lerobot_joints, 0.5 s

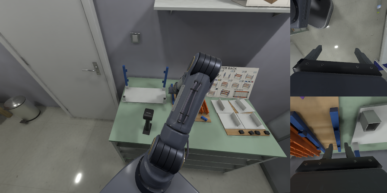R joints 67 30 4 99 -23 -1 4, 318 -682 61, 37 -44 -82, 77 64 0, 37. L joints 43 -29 -22 123 -21 67 -39, 90 440 253, 0 0 -100, -34 94 0, 110. Torso joints 413. Base. Head -45 48. Camera 26 -57 742, 47 -47 -75, -71 -71 0
{"right_j1.pos": 67.4, "right_j2.pos": 29.9, "right_j3.pos": 3.6, "right_j4.pos": 99.4, "right_j5.pos": -22.9, "right_j6.pos": -1.4, "right_j7.pos": 3.9, "right_grip.pos": 34, "left_j1.pos": 42.8, "left_j2.pos": -29.5, "left_j3.pos": -21.8, "left_j4.pos": 123.2, "left_j5.pos": -20.7, "left_j6.pos": 67.2, "left_j7.pos": -38.7, "left_grip.pos": 100, "t1.pos": 413.2, "forward.pos": 0.0, "left.pos": 0.0, "turn_left.pos": 0.0, "pan.pos": -45.1, "tilt.pos": 48.3}

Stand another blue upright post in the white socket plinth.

{"right_j1.pos": 66.7, "right_j2.pos": 33.3, "right_j3.pos": 2.8, "right_j4.pos": 96.5, "right_j5.pos": -22.8, "right_j6.pos": -2.0, "right_j7.pos": 3.9, "right_grip.pos": 34, "left_j1.pos": 42.8, "left_j2.pos": -29.5, "left_j3.pos": -21.8, "left_j4.pos": 123.2, "left_j5.pos": -20.7, "left_j6.pos": 67.2, "left_j7.pos": -38.7, "left_grip.pos": 100, "t1.pos": 413.1, "forward.pos": 0.0, "left.pos": 0.0, "turn_left.pos": 0.0, "pan.pos": -44.9, "tilt.pos": 48.3}
